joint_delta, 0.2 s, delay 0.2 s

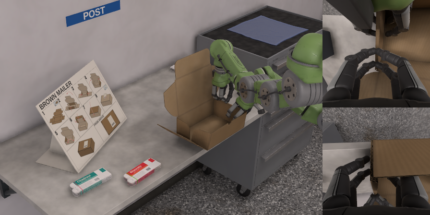R joints -7 -11 31 92 150 104 63, 542 -127 35, 43 11 -89, -5 99 9, 22, tips 19 -21 145, 18 16 144, -18 16 144, -18 -20 145. L joints -29 53 4 43 148 117 82, 611 -132 96, 1 -16 -99, -3 99 -16, 0, tips 19 4 144, 18 -7 146, -18 -7 146, -18 3 144. Torso joints 750. Base. Camera -488 1392 1161, 60 -62 -51, -72 -70 0

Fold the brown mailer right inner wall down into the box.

R500501500499500501499523t500495501i500518503m500510502r500494501 L499497506503492513495500t500499500i500509496m500510495r500495498
